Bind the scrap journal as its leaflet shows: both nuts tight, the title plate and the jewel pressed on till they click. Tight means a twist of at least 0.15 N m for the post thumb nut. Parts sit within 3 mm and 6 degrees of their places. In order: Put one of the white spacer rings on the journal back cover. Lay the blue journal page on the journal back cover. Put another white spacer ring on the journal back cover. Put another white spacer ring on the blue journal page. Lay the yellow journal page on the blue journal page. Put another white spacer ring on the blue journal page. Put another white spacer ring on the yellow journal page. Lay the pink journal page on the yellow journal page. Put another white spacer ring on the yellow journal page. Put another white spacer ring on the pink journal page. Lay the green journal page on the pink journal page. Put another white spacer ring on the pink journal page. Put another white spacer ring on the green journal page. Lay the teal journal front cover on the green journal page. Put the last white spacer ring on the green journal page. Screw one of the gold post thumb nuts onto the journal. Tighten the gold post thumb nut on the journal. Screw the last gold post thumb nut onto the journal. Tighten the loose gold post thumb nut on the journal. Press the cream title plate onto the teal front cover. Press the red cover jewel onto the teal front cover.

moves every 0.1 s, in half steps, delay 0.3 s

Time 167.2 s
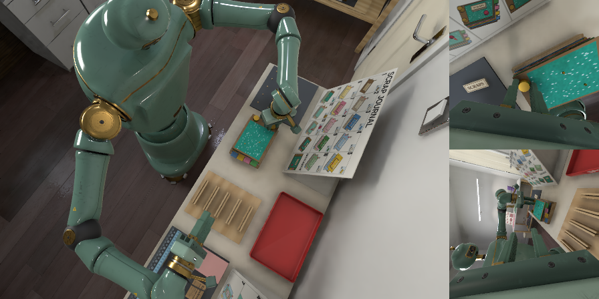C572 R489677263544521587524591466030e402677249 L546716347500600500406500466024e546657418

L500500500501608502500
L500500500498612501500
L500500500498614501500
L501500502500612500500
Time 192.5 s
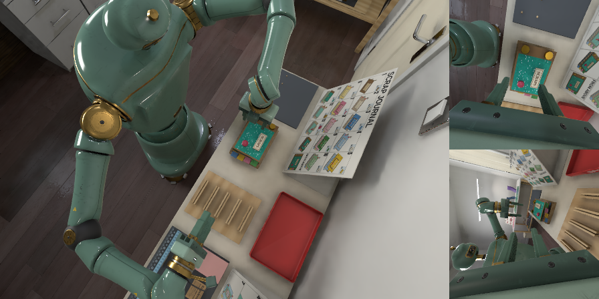C572 R489677263544521587524591466030e402677249 L526692340500600500587500451060e538631411

hold
hold
hold
hold
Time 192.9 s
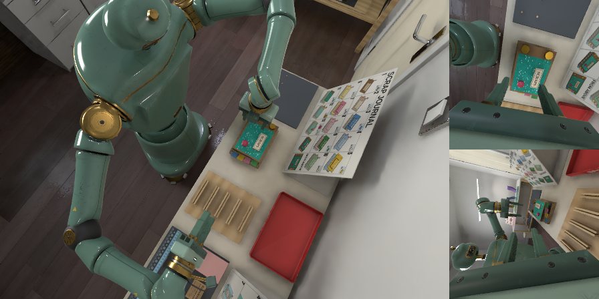C572 R489677263544521587524591466030e402677249 L526692340500600500587500451060e538631411

done
